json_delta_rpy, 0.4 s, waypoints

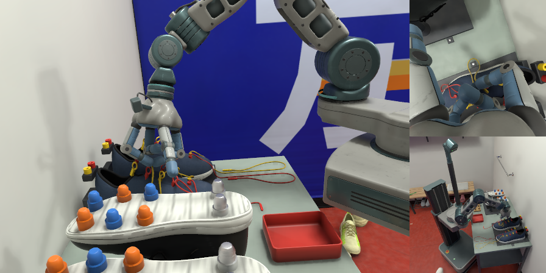R 443 397 129, -14 36 -92, 95 -21 -23, 84, tips 0 -126 136, 7 0 132, 0 -23 98, -7 0 132. Base. Camera -122 708 433, 72 -60 -34, -66 -75 -7

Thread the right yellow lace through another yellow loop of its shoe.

{"arm": {"position": {"x": 4.6, "y": -17.0, "z": -10.4}, "rotation": {"roll": 0.1, "pitch": -0.2, "yaw": 0.2}, "thumb": {"thumb_x": 0.0, "thumb_y": 0.6, "thumb_z": 0.5}, "index": {"index_x": -5.9, "index_y": 0.0, "index_z": -5.0}, "middle": {"middle_x": 0.0, "middle_y": 0.1, "middle_z": 0.5}, "ring": {"ring_x": 6.0, "ring_y": 0.0, "ring_z": -6.0}}}
